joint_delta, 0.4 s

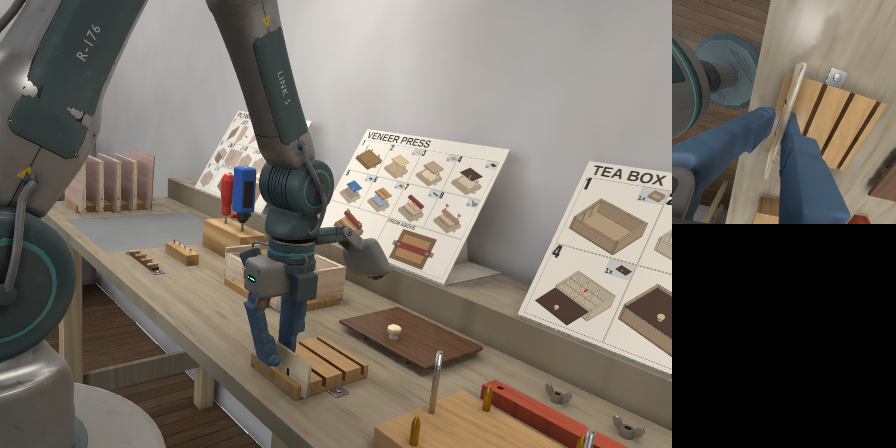R joints 35 20 133 0 27 100, 340 -219 38, 0 0 -100, 70 -72 0, 13. Torso joints 168. Base. Camera -380 -326 398, 97 7 -22, 9 -99 9

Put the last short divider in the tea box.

R501500499500502499487 B500500500
